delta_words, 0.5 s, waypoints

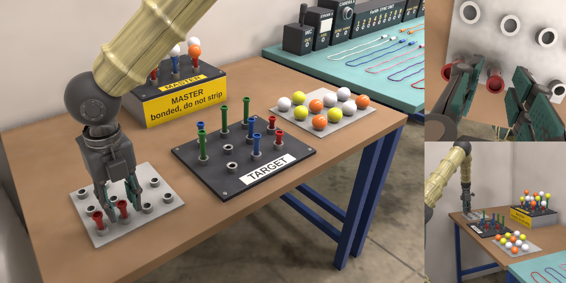R -200 463 475, 0 100 0, 83 0 56, 39. Camera 514, -2 56 83, 100 4 0

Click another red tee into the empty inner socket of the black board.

R down 2 tipaway 0 close 39
